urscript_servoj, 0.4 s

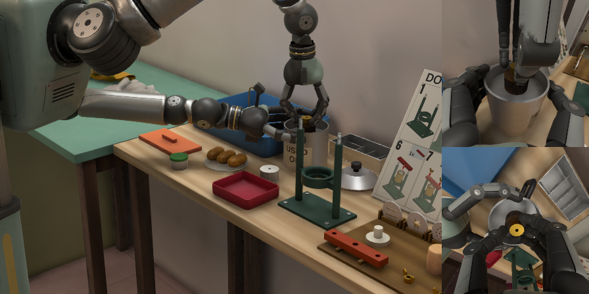R joints -45 141 21 98 -51 25 -163, 554 -406 979, 4 -6 -100, 51 -86 7, 29, tips 0 -22 145, 23 15 145, 0 25 148, -23 15 145. L joints 39 -12 -67 64 -6 -7 120, 554 -397 943, 41 -90 -13, -91 -41 -1, 102, tips 0 62 145, 23 -52 147, 0 -57 146, -23 -56 146. Torso joints 733. Base. Camera -899 -1193 1584, 75 54 -38, 57 -82 -2
servoj([-0.7769, 2.4616, 0.3643, 1.7051, -0.8870, 0.4322, -2.8466]) # right
rq_move(196) # right
set_thumb([0.000, -0.022, 0.145]) # right
set_index([0.023, 0.015, 0.145]) # right
set_middle([0.000, 0.025, 0.148]) # right
set_ring([-0.023, 0.015, 0.145]) # right
servoj([0.6802, -0.2113, -1.1636, 1.1164, -0.0997, -0.1137, 2.1002]) # left
rq_move(49) # left
set_thumb([0.000, 0.062, 0.145]) # left
set_index([0.023, -0.052, 0.147]) # left
set_middle([0.000, -0.057, 0.146]) # left
set_ring([-0.023, -0.056, 0.146]) # left
set_torso([0.733])
set_base([0.000, 0.000, 0.0000])

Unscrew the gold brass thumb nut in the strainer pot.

servoj([-0.8031, 2.4469, 0.4088, 1.6805, -0.9386, 0.4306, -2.7028]) # right
rq_move(182) # right
set_thumb([0.000, -0.028, 0.145]) # right
set_index([0.023, 0.025, 0.146]) # right
set_middle([0.000, 0.027, 0.147]) # right
set_ring([-0.023, 0.024, 0.146]) # right
servoj([0.6806, -0.2113, -1.1626, 1.1163, -0.1006, -0.1134, 2.1016]) # left
rq_move(80) # left
set_thumb([0.000, 0.056, 0.146]) # left
set_index([0.023, -0.051, 0.147]) # left
set_middle([0.000, -0.053, 0.146]) # left
set_ring([-0.023, -0.052, 0.147]) # left
set_base([0.000, 0.000, 0.0005])
